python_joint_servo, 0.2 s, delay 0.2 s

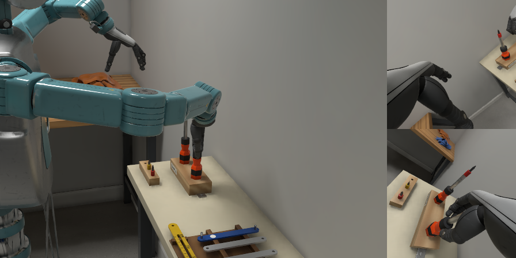R joints 93 34 -96 81 105 -49 -29, 559 -104 123, 0 -1 -100, 36 93 -1, 31, tips 15 24 125, 24 70 125, 7 70 125. L joints 126 67 -97 135 78 -82 69, 420 246 292, 0 0 -100, -100 0 0, 96, tips 15 12 123, 21 -106 124, 4 -106 125. Torso joints 320. Base. Camera 91 -1351 705, 32 88 -36, 94 -33 3
right.servo_j([1.622, 0.599, -1.667, 1.414, 1.829, -0.850, -0.506])
right.gripper.move(0.031)
right.move_thumb(0.015, 0.024, 0.125)
right.move_index(0.024, 0.070, 0.125)
right.move_middle(0.007, 0.070, 0.125)
left.servo_j([2.191, 1.170, -1.688, 2.352, 1.356, -1.436, 1.200])
left.gripper.move(0.096)
left.move_thumb(0.015, 0.012, 0.123)
left.move_index(0.021, -0.106, 0.124)
left.move_middle(0.004, -0.106, 0.125)
torso.move(0.320)
base.move(0.000, 0.000, 0.000)

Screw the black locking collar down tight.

right.servo_j([1.513, 0.323, -1.410, 0.854, 2.007, -1.450, -1.460])
left.servo_j([2.193, 1.170, -1.687, 2.352, 1.358, -1.437, 1.200])
